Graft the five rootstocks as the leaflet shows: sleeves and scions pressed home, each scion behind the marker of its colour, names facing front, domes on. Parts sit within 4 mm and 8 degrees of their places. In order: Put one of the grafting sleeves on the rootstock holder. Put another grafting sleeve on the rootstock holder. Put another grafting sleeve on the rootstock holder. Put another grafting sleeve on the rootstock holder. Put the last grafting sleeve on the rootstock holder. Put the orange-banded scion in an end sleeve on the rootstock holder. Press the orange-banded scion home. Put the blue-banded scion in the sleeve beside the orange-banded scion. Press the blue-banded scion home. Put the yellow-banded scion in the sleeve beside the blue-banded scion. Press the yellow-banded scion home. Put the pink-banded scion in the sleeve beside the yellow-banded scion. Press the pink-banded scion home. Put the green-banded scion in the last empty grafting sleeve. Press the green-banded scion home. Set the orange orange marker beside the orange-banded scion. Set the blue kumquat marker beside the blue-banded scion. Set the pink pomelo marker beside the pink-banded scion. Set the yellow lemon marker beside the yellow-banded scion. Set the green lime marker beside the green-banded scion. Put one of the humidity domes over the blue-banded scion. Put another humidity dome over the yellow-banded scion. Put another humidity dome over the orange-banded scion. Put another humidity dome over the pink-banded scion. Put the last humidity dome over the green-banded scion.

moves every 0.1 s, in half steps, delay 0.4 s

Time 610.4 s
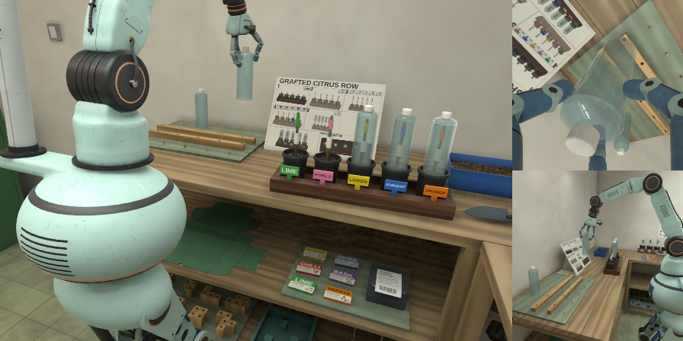C522 R498527564516596524401514509054t500465646i530518647m469518647e449443474

R571464424500520497500
R571466424500518497500
R571468424500518497500
R571474424500518497500
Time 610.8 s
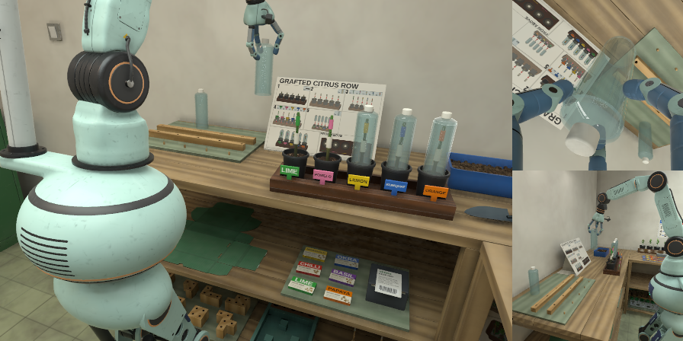C522 R514519548521596521404516525054t500465646i530518647m469518647e450440467

R572482422500518497500
R574490421500518497500
R574502421500516497500
R572514422500514497500
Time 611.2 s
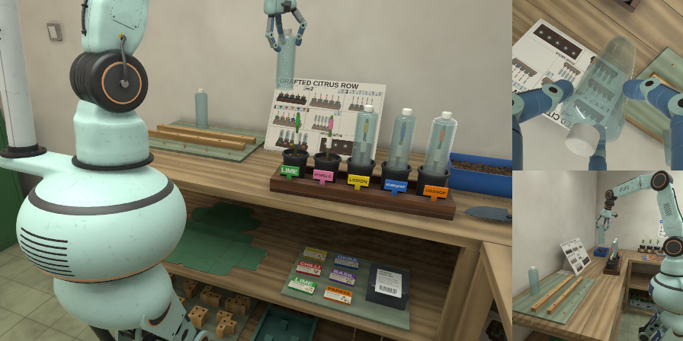C522 R530512532525595518409517538054t500465646i530518647m469518647e452439462

R566528430500512497500
R555540442501510498500
R538548459501508498500
R524552476500506497500
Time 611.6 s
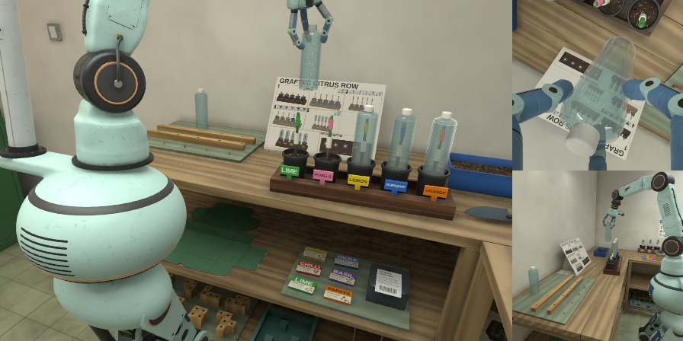C522 R546511515528595516415517549054t500465646i530518647m469518647e456440459

R511560491
R503564497
R500568500
R500568500
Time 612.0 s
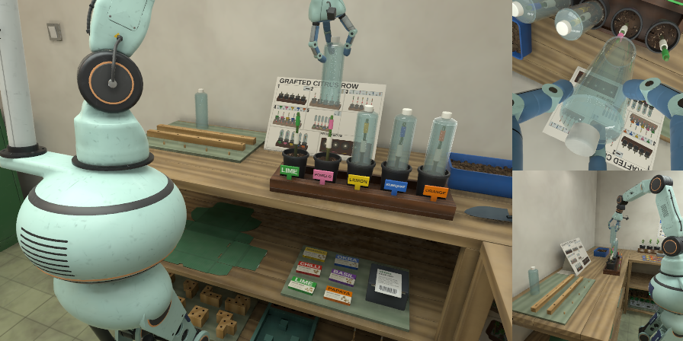C522 R557520503530594515418517555054t500465646i530518647m469518647e462442459

R500568500
R500566500
R499564502
R499560502
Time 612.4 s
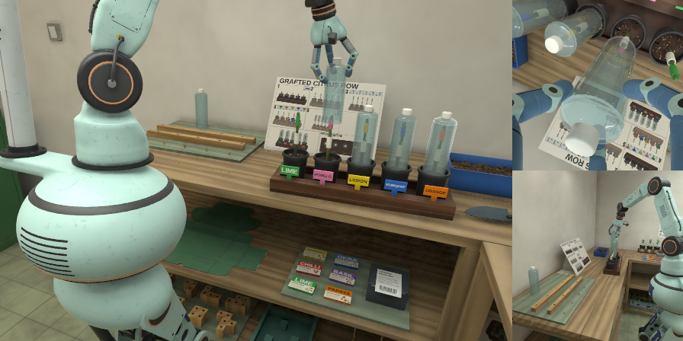C522 R558534503531594514419518555054t500465646i530518647m469518647e466444461

R500546500
R500534500
R500516500
hold
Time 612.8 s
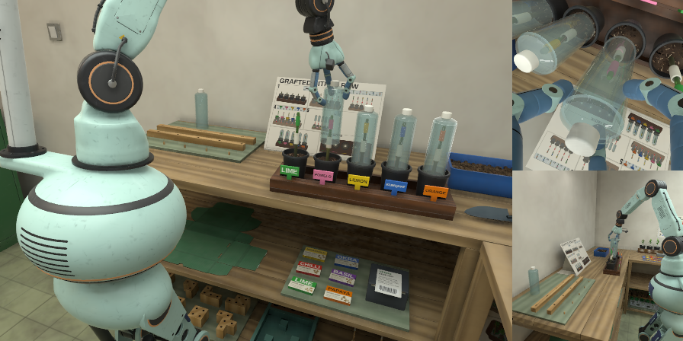C522 R558548503531594514419518555054t500465646i530518647m469518647e471447463

hold
hold
R498504499
R498510499
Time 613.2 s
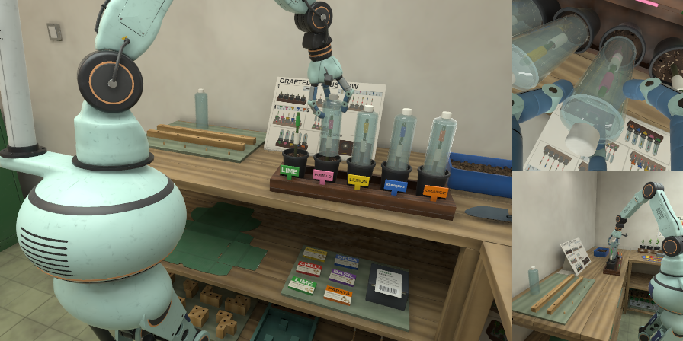C522 R558555503531594514419518555054t500465646i530518647m469518647e472448464

R498512499
R497512500
R500510500
R502510501i489493496m511492496
R500510500
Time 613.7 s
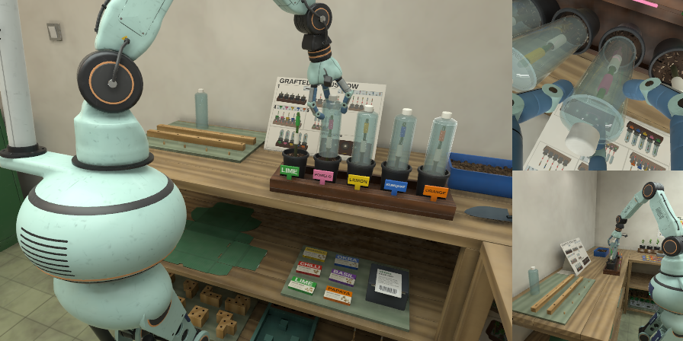C522 R558556503531594514419518555054t500465646i530518647m469518647e473448465

R500512500
R500510500
R500510500
hold
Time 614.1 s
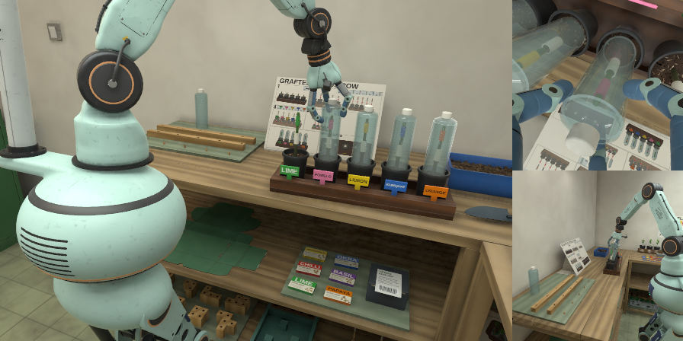C522 R558558503531594514419518555054t500465646i530518646m469518646e474449465

hold
Rt500509498i490494497m511493497
R500502500t500504499i495497499m505497499
Rt500499500i501500500m499500500
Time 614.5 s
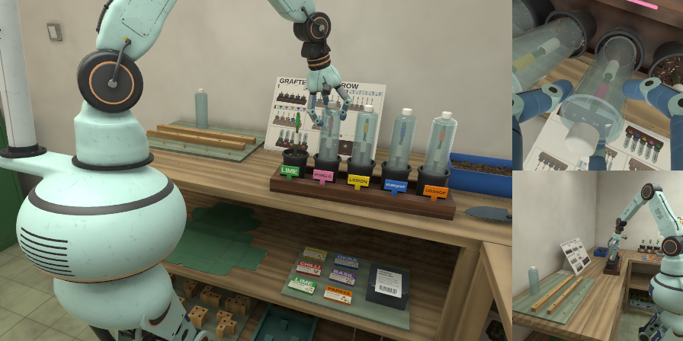C522 R558560503531594514419518555054t500465646i530518646m469517646e475450466

Rt500498500i502501500m498501500
Rt500496500i504502500m497502500
Ri503502500m497502500
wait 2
Rt500499500i501501500m499501500
R498490499t500494500i505503500m496503500
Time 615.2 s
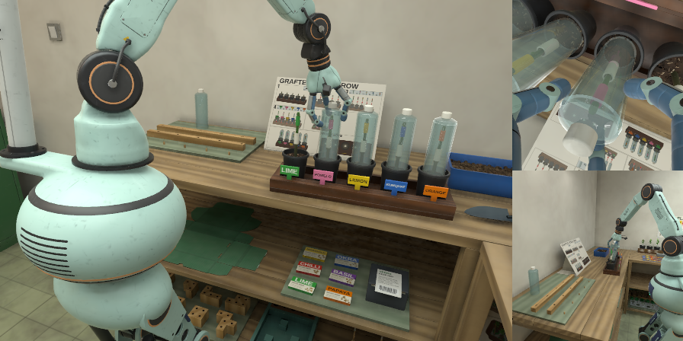C522 R558561503531594514419518555060t500461647i533519646m466518646e475450466

R496474499
R492456501500498500500m496503500
R485440505500496500500
R472434521500494500500
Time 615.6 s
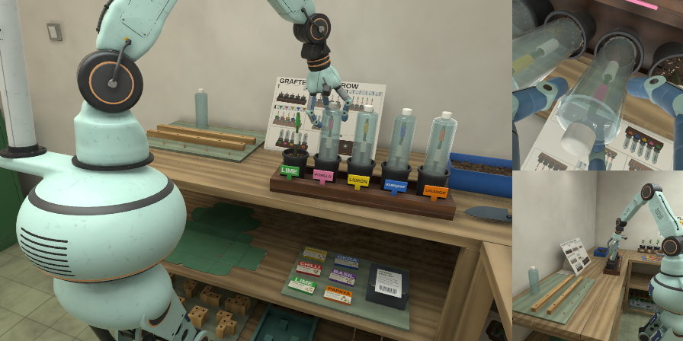C522 R558560503531594514419518555066t500459647i535520646m464520646e474450465

R458434540500492500500
R445442558500488500500
R438456568502486501500
R433470574502486501500
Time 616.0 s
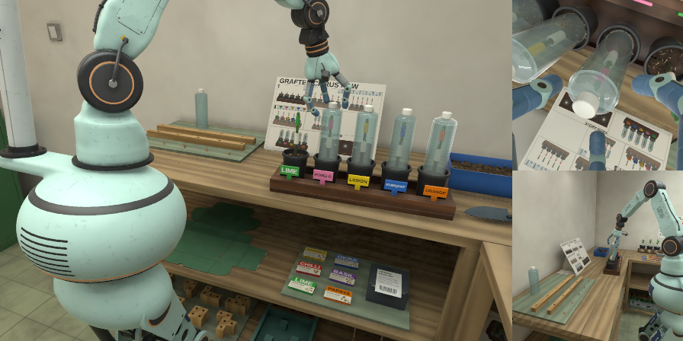C522 R554548504531594515417518553075t500454647i539522646m461523646e467445463

R431482580502484501500
R428492583502482501500
R431500583502482501500
R431504583503482500500
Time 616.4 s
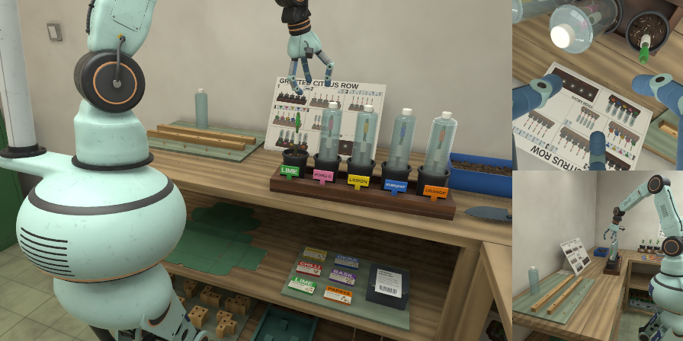C522 R541538518529594518413518545075t500454647i539522646m460523646e458441463

R432506584503480500500
R430508585503480500500
R431510583504480501500
R432512582504480501500
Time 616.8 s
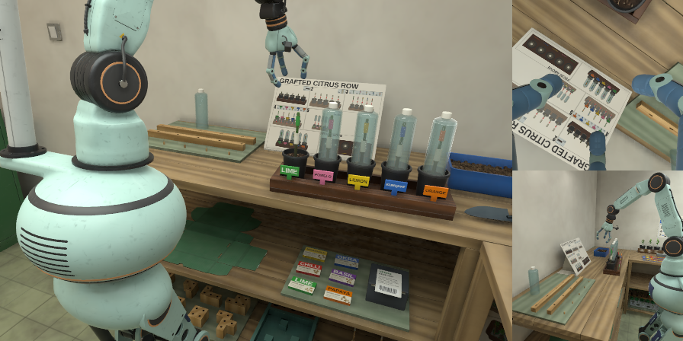C522 R525537536527594522408518534075t500454647i539522646m460523646e453441467

R432512584503478500500
R432510584506478500500
R430510585506478500500
R432506582506478500500
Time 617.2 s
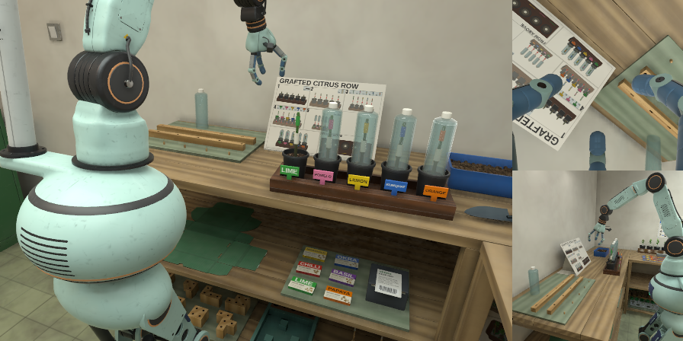C522 R510539555523593528404518520075t500454647i539522646m460523646e451443473

R432506582506478500500
R431506583506480500500
R431506583507480498500
R432506582507480498500
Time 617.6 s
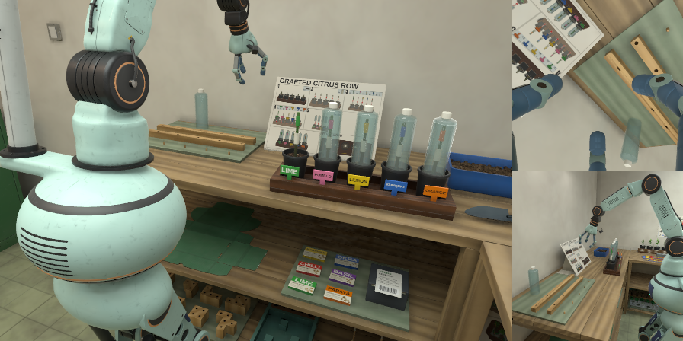C522 R494541573519592534402519504075t500454647i539522646m460523646e449446481

R432506582507480498500
R431508583507480498500
R432510584507482498500
R434514583507482498500
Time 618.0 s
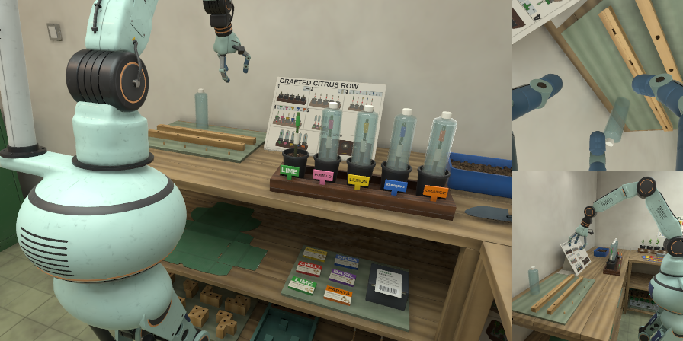C522 R479542591515591540403520490075t500454647i539522646m460523646e447451490

R434518583507484498500
R437524583507486498500
R439530582508486499500
R444536581507486501500
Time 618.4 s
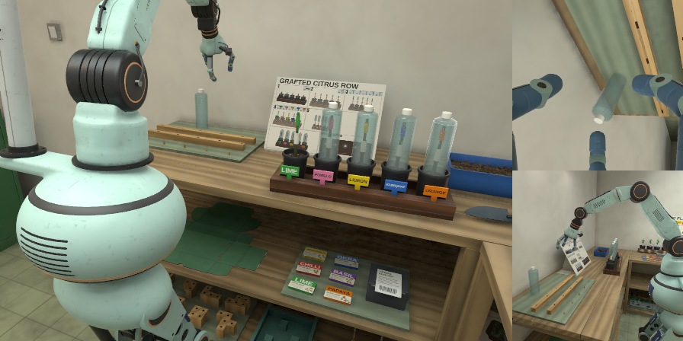C522 R464545610510589545405523477075t500454647i539522646m460523646e443459501

R449540577506488500500
R461544564505490497500
R468546552506492500500
R481538537504496501500
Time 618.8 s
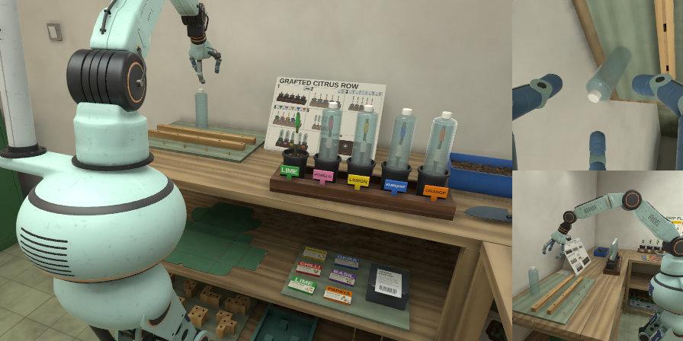C522 R450551628506587550408524468075t500454647i539522646m460523646e439473513

R492530522503498500500
R498520511503498500500
hold
hold
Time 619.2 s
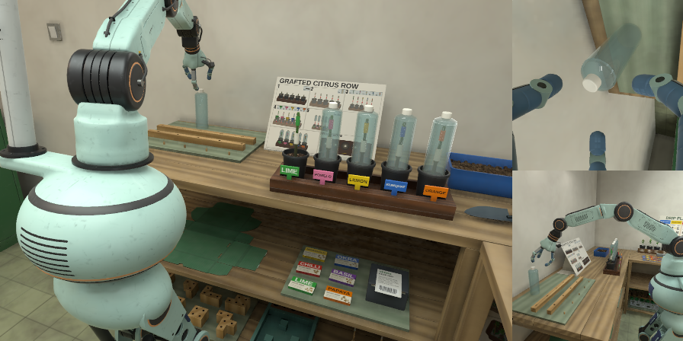C522 R443560639504585552411526464075t500454647i539522646m460523646e436487522

R500502500t500501500i499500500m501500500
R502510504t500503500i497498500m504498500
R504522511t500507499i492495499m508495499
R504536517t500501500i500500501m501500500
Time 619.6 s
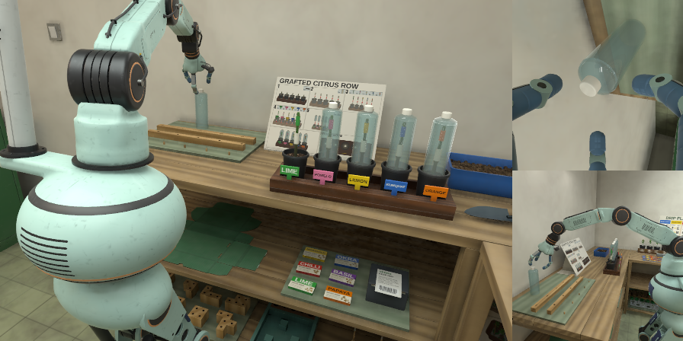C522 R442562641503585553411526463075t500454647i539522646m460523646e436489523

R504546520i502501500m498501500
R506546518
R504544517i502501500
R502536513
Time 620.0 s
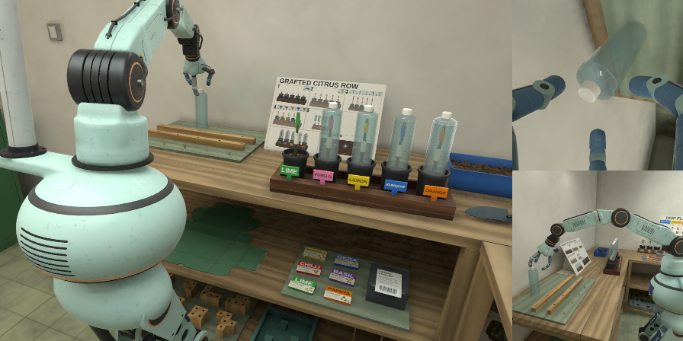C522 R443567643503585553411526463064t500459646i534520646m465520646e436494525

R502530507
R502522504
R500516503
R499508502
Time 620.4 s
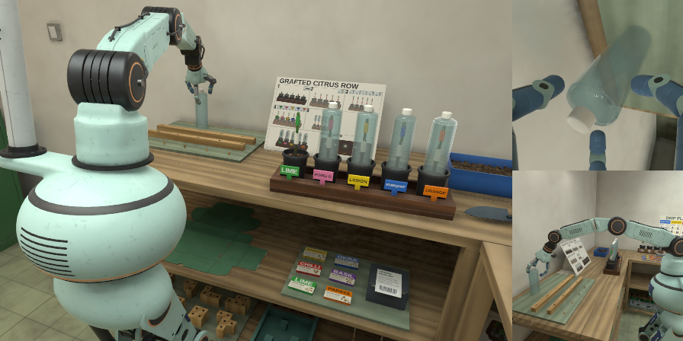C522 R444577646503585553411526463072t500456647i538522647m462522646e437505529

hold
R500500500
Rt500505500i496498500m504498500
hold
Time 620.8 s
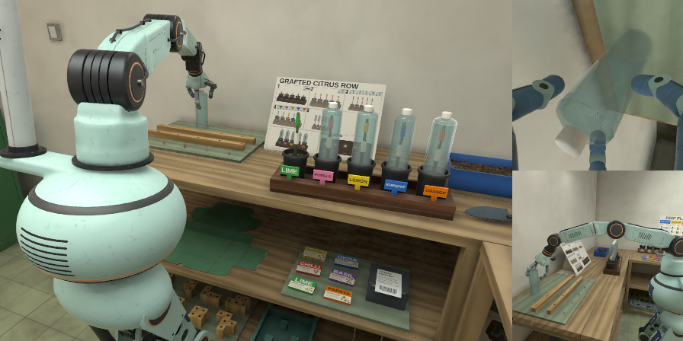C522 R444580647503585553411526463072t500456647i538522647m462522646e437508529

Rt500505500i496498500m504498500
Rt500505500i496497500m504497500
Rt500505500i496497500m504498500
Rt500505500i496497500m504498500
Rt500501500i498499500m501499500
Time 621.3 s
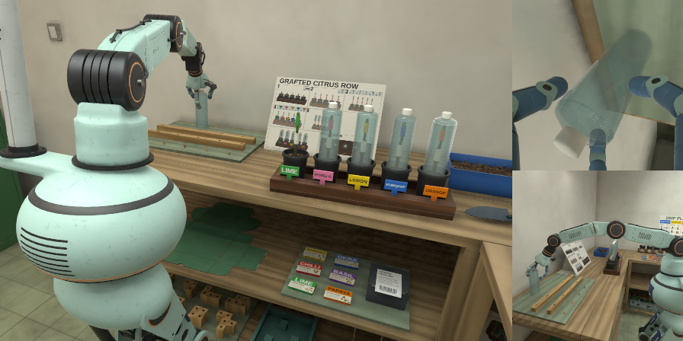C522 R444580647503585553411526463064t500461647i535520647m465520646e437508529

Rt500504499i494497499m506496499
Rt500508498i489494497m510494498
Rt500510497i488493496m511493497
hold
R500494500
R500486500t500508498
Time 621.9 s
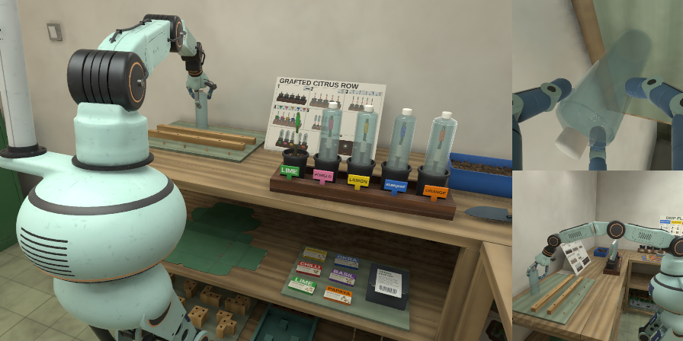C522 R444580647503585553411526463058t500464647i532519647m468519647e437508529

R500478500i491495498
R500474500
R500474500
R500476500i493496498m510492497
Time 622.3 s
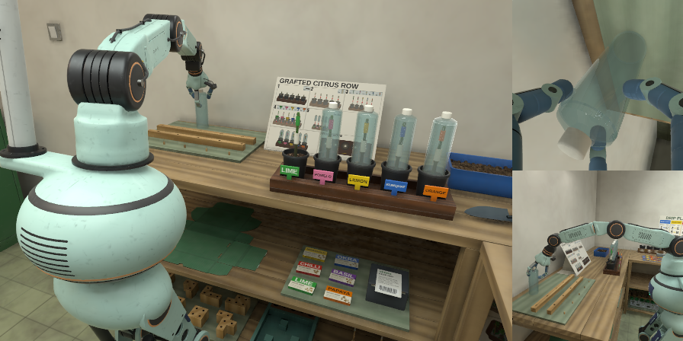C522 R444579647503585553411526463055t500465646i529517646m468519646e437507529

R500484500
hold
hold
hold
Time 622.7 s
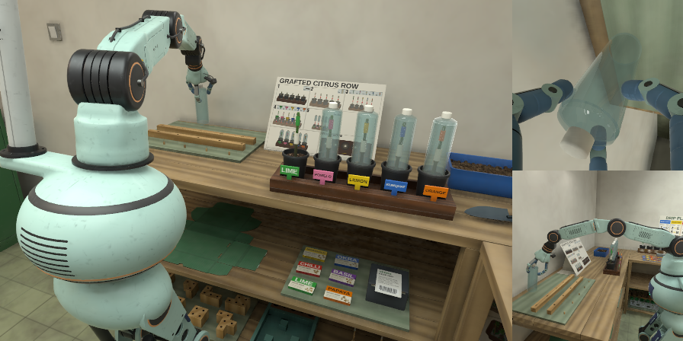C522 R444573647503585553411526463055t500465646i529517646m468519646e437505529

R503486497
R505468491500502500500m509491497
R515452476497506500500
R525442458496510502500
R537436442495514503500
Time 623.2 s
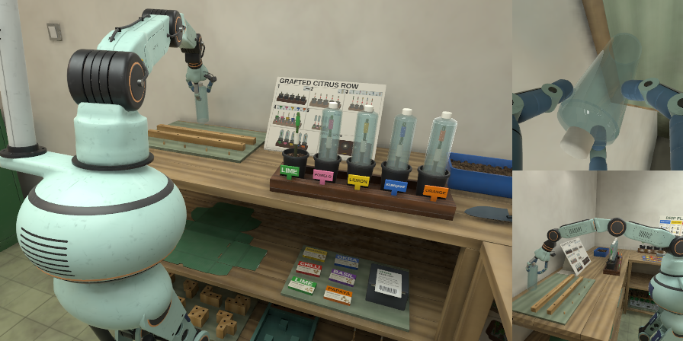C522 R444572647503585553411526463055t500465646i529517646m468519646e437503528

R544436430495516503500
R548438426495518503500
R550440421493518505500
R551446420493520505500
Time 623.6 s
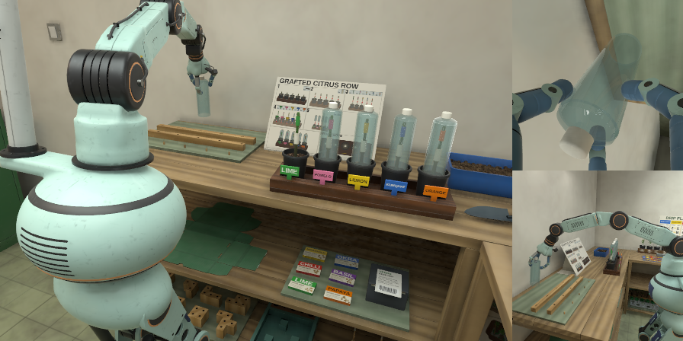C522 R448561641505586551409525468055t500465646i529517646m468518646e439487522

R551448420492522503500
R554452419492524503500
R553456417493526502500i494496498m510491496
R555460415495526503500
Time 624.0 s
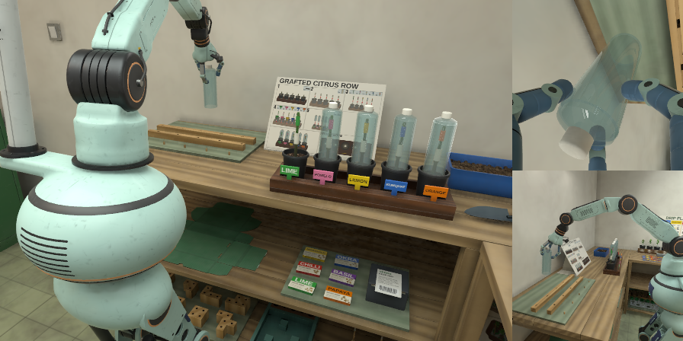C522 R459548624509587548404521480055t500465646i529517646m468518646e442468510

R555462415495526503500
R555466415493526502500
R557466412493528502500
R560468412493528502500
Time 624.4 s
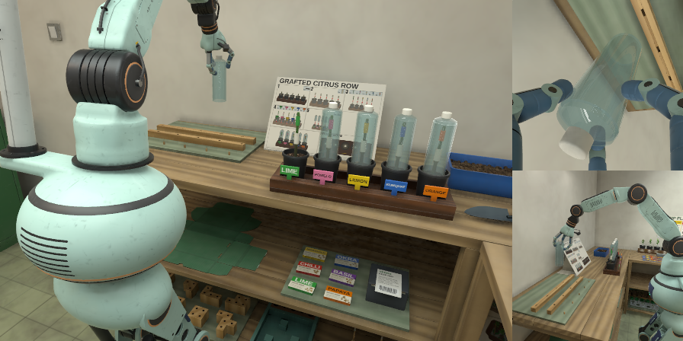C522 R471538606516589542402519497054t500465646i529517646m468518646e444455496

R557468412494530500500t500509498i495497499m509491497
R556468414494530500500
R556466414494528500500
R558464415497528500500
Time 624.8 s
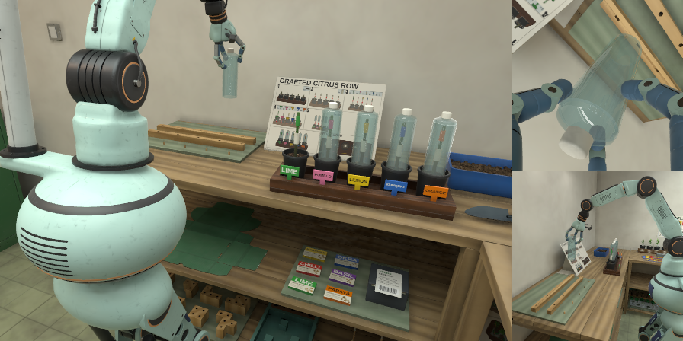C522 R483531587521591535403517516054t500464646i529517646m468518646e445447484

R558462415497528500500
R555462415497528497500
R555462415497526497500
R558464415497526497500
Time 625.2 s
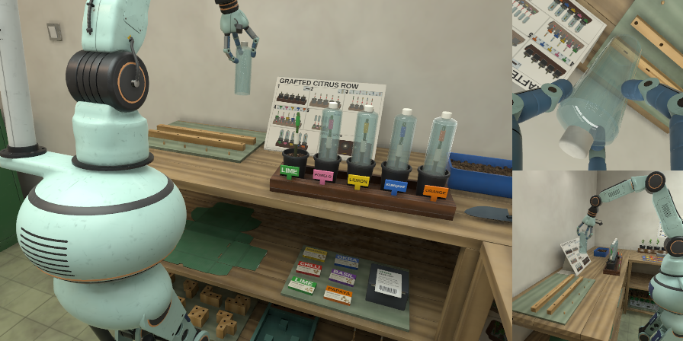C522 R496524567528592528408517536055t500464647i530517646m468518646e445441472

R559468413497526497500
R557476412497524497500
R557484412500522497500
R559496411500520497500
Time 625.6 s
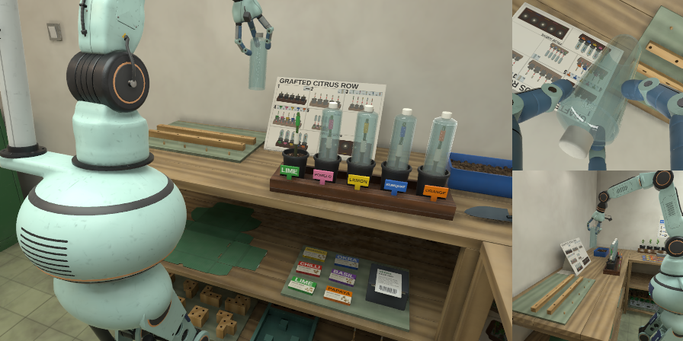C522 R508515548533592521417518553055t500464647i530517646m468518646e443438462

R560508409498520496500t500509497i496497499m509490496
R554524419498518496500
R547538430500514497500
R533550449500510497500
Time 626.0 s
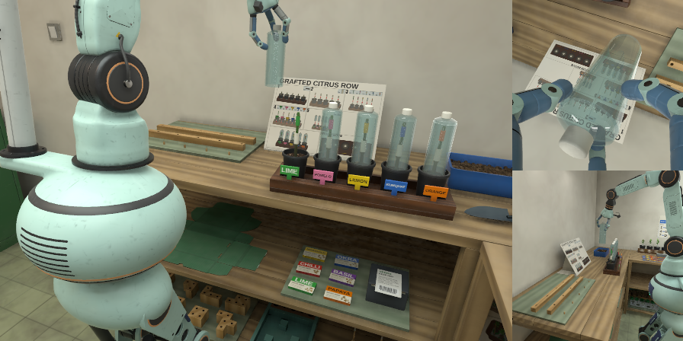C522 R521511529538591515428519567055t500464647i530517646m468518646e442436455

R519554472498508499500
R508560488498506499500
R503568497
R500570500
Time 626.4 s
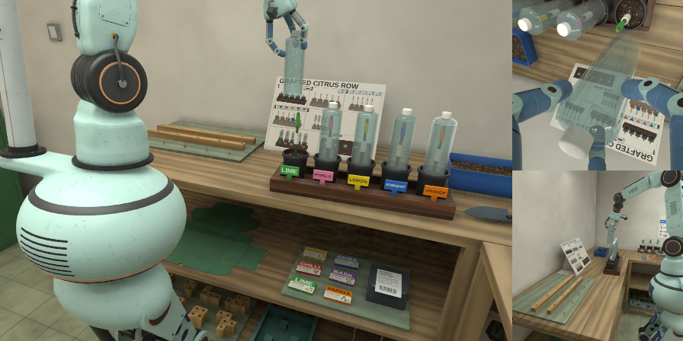C522 R532517512541591510436520575055t500464646i530517646m468517646e442436454

R500566500
R500566500
R500568500
R500566500
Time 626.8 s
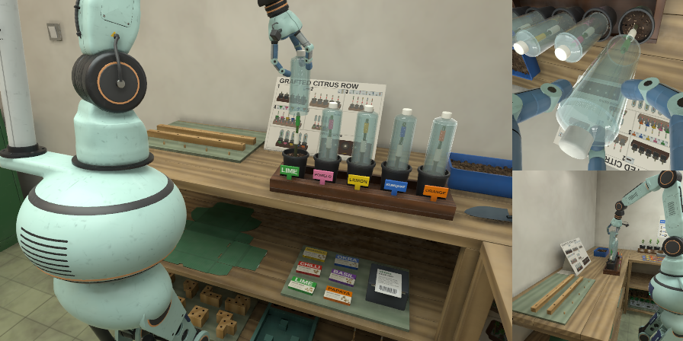C522 R534531510541591508439521577055t500464646i530517646m468517646e447437457

R500560500
R500548500
R500534500
R499518502
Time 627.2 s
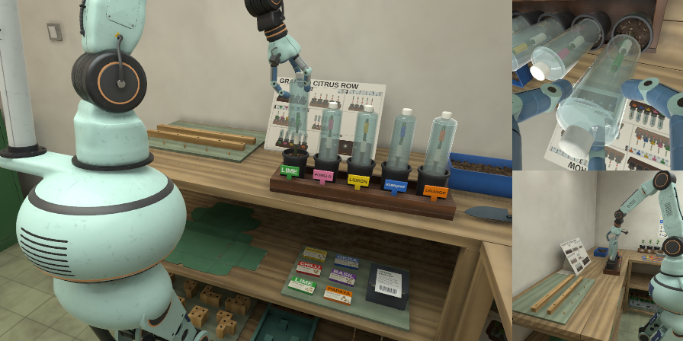C522 R534546510542591508439521576055t500464646i530517646m468517646e452439462

hold
hold
hold
R501502498
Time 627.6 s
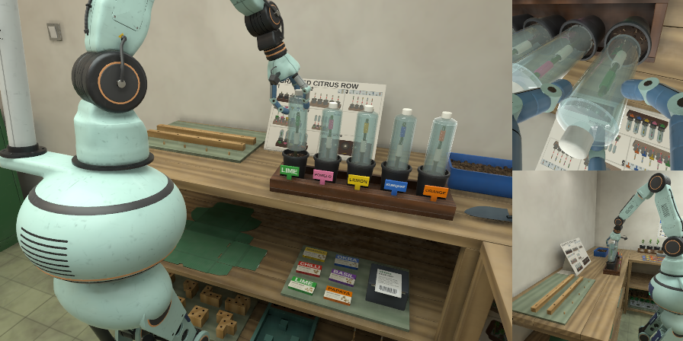C522 R534555510541591508439521576055t500464646i530517646m468517646e456441465

R500506497
R498510499
R498510499
R498510499
R500512500
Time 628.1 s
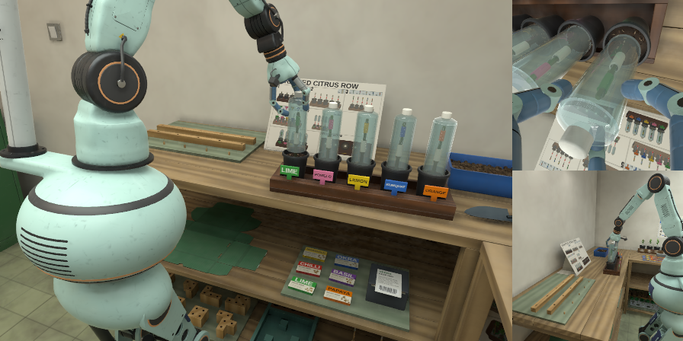C522 R534556510542591508439521576055t500464646i530517646m468517646e456441465

R500512500i497497499m509491497
R500510500
R500510500
R500512500
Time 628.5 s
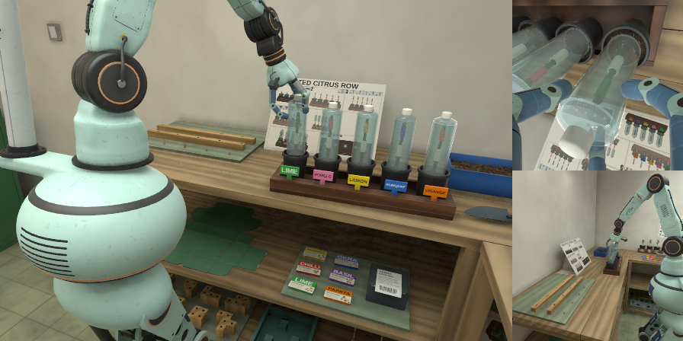C522 R533558510542591508439521576055t500464646i530517646m468517646e457442466

hold
hold
Rt500508498m508492497
Rt500503499i499499499m503497499
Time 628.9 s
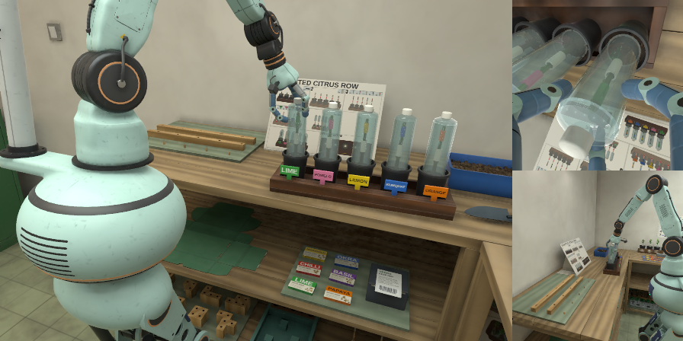C522 R534561510542591508439521577055t500464646i530516646m468517646e459443467

Rt500499500i501500500m499500500
R500502500t500497500i503502500m498501500
Rt500496500i504502500m497502500
Rm497502500
Ri504502500m498501500
hold
Rt500497500i504503500m498502500
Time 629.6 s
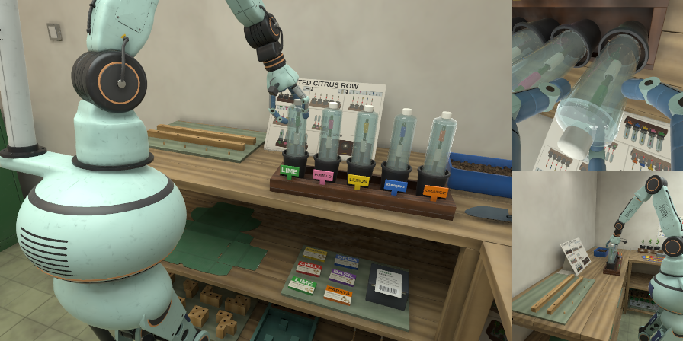C522 R533561510542591508439521576059t500462646i531517646m467518646e459443467

R498494499t500495501i504503501m496503501
R498484499i504503501
R496474499t500497500
R493464499
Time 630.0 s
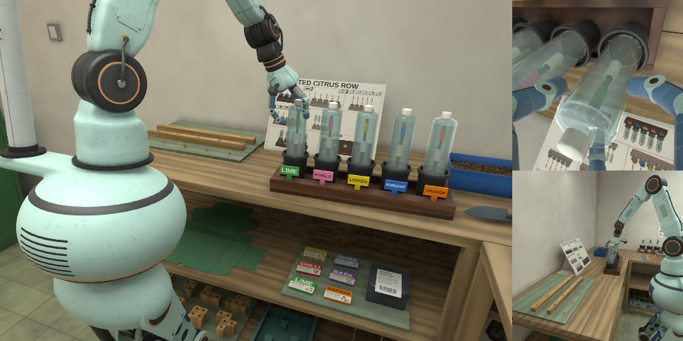C522 R533561510542591508439521576065t500459646i535519646m464520646e459443467

R488456495497500503500
R482450490496500507500
R475446483496500510500
R469444478495500512500
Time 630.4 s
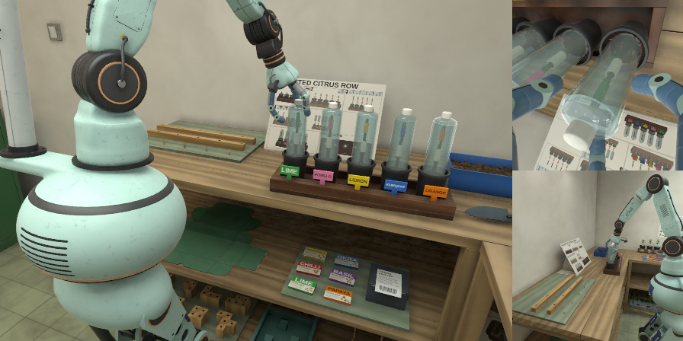C522 R533557509542591508439521576074t500454647i539522647m461522647e456441465

R463444473495502515500
R460448470496502517500
R458450469497500519500
R459452468497500519500
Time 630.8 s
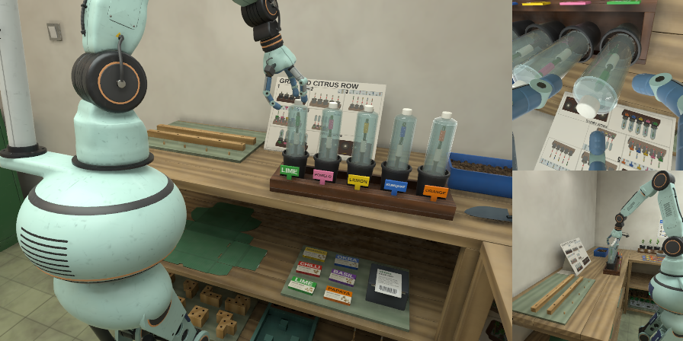C522 R528546506537593506438519576075t500454646i539522647m461522647e448437458

R461454469497500519500
R462456470496500517500
R467460474497500516500
R473464479500500513500
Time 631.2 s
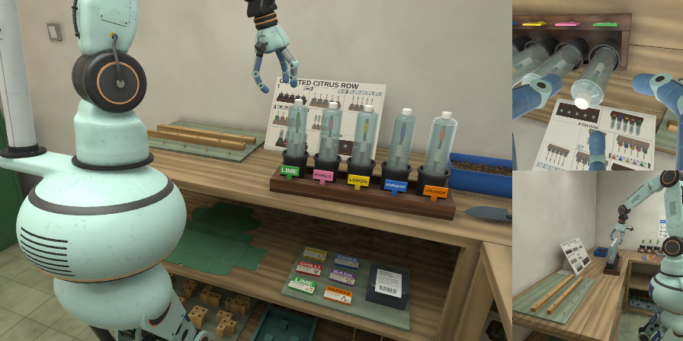C522 R519535500525597504436514576075t500454646i539522647m461522647e440435451

R477468483499500510500
R482474487499500507500
R488480490498500506500
R491484492
